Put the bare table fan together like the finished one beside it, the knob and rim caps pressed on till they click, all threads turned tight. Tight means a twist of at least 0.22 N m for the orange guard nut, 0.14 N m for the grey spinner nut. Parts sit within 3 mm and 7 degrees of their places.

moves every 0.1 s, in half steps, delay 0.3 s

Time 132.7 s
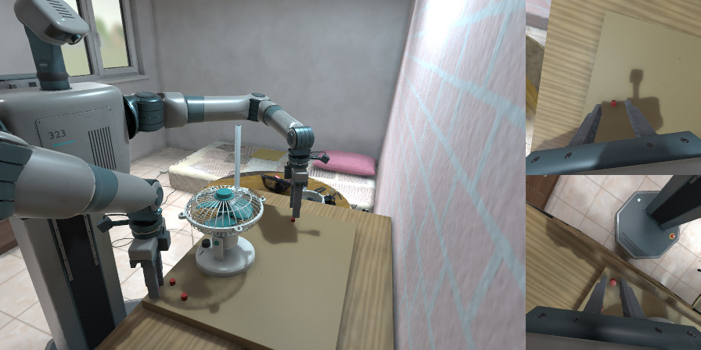C525 R440646389500600500493500600029e426534318 L533638474500600500505500400056e495563551

R498492500
R498478500e496478504
R498454500500498500500e489460505
R498426502500496500500e479438504
R501398508500490500500e473422507
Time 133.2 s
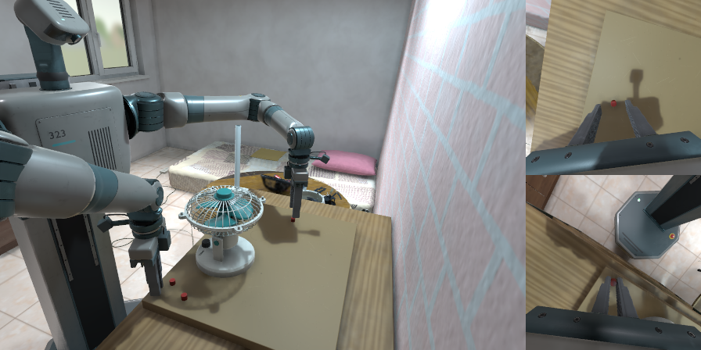C525 R440646389500600500493500600014e426533318 L533638474500600500505500400056e495563551

R506376517500484500500e469410511
R515362530500476500500
R521358545500470500500
R528360558500468502500
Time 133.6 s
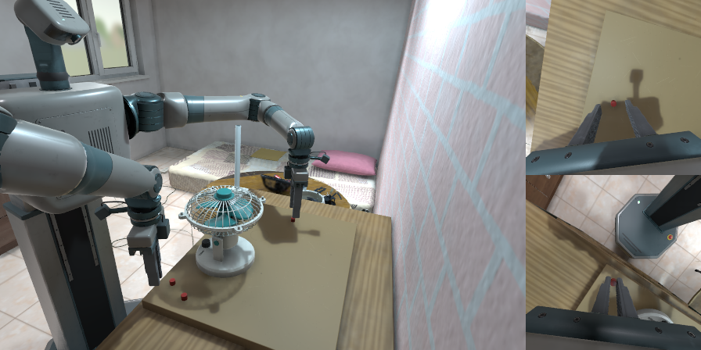C525 R441634390500600500489500599014e422521319 L533638474500600500505500400056e495563551

R532366570500468502500
R536378575502470502500
R534394574502474500500e514456558
R531416564502480500500
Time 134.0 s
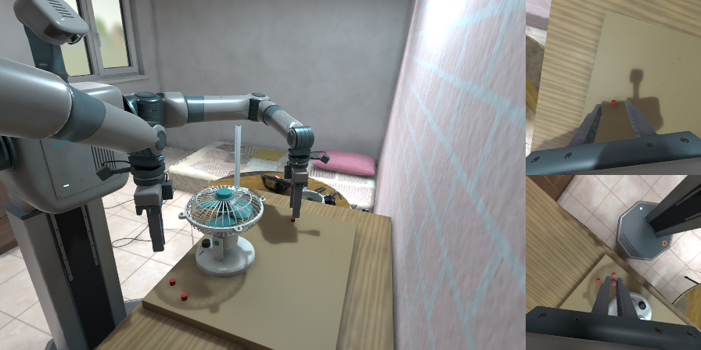C525 R445611397500600500474500596014e419508325 L533638474500600500505500400056e495563551

R526440553500486498500
R518464538
R511488523
R503504512
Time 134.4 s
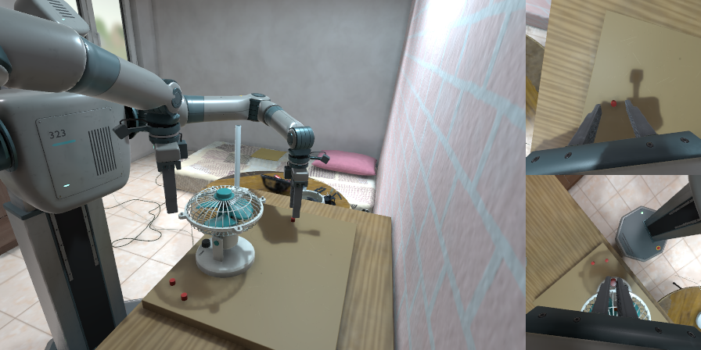C525 R451594408500600500461500592014e421501334 L533638474500600500505500400056e495563550

R500508504
R498506500
hold
hold
